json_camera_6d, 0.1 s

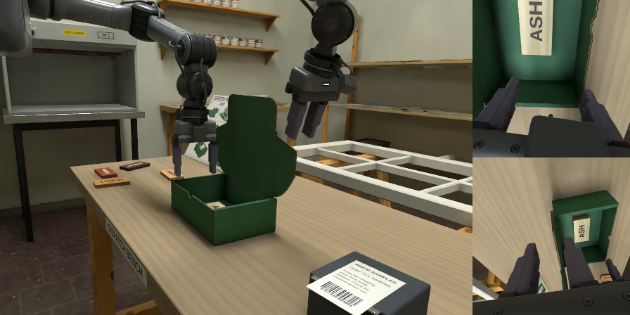R 128 -54 707, -19 85 50, -86 10 -50, 34. L -103 30 894, -2 98 22, -93 7 -36, 80. Camera 339, 2 -98 -22
{"right": {"position": [0.128, -0.054, 0.707], "rotation": [0.468, 0.526, -0.710, -0.862, 0.096, -0.497], "gripper": 0.034}, "left": {"position": [-0.103, 0.030, 0.894], "rotation": [0.367, 0.209, -0.906, -0.930, 0.066, -0.362], "gripper": 0.080}}

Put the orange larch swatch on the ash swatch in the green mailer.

{"right": {"position": [0.128, -0.054, 0.707], "rotation": [0.468, 0.525, -0.711, -0.862, 0.096, -0.497], "gripper": 0.034}, "left": {"position": [-0.153, 0.015, 0.926], "rotation": [0.157, 0.222, -0.962, -0.987, 0.013, -0.159], "gripper": 0.080}}
